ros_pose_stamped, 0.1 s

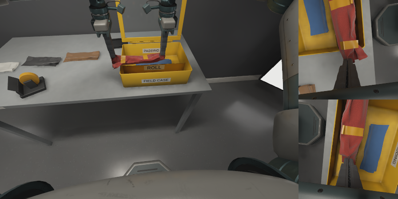R 672 -131 1034, 0 0 -100, 100 0 0, 2. L 676 128 1034, 0 0 -100, -100 0 0, 2. Base. Head -6 54. Camera 129 -7 1385, 58 -6 -82, -10 -100 0
right_pose: {position: {x: 0.6722, y: -0.1314, z: 1.0343}, orientation: {x: -0.705, y: -0.709, z: -0.001, w: 0.001}}
right_gripper: {position: 0.0021}
left_pose: {position: {x: 0.6763, y: 0.1277, z: 1.0343}, orientation: {x: 0.708, y: -0.706, z: 0.000, w: 0.002}}
left_gripper: {position: 0.0020}
base: {forward: 0.0000, left: 0.0000, turn_left: 0.000}
head: {pan: -0.099, tilt: 0.949}

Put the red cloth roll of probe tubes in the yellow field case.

right_pose: {position: {x: 0.6722, y: -0.1317, z: 1.0345}, orientation: {x: -0.706, y: -0.709, z: 0.000, w: 0.001}}
right_gripper: {position: 0.0000}
left_pose: {position: {x: 0.6763, y: 0.1276, z: 1.0346}, orientation: {x: 0.708, y: -0.706, z: 0.000, w: 0.001}}
left_gripper: {position: 0.0000}
base: {forward: 0.0000, left: -0.0040, turn_left: 0.000}
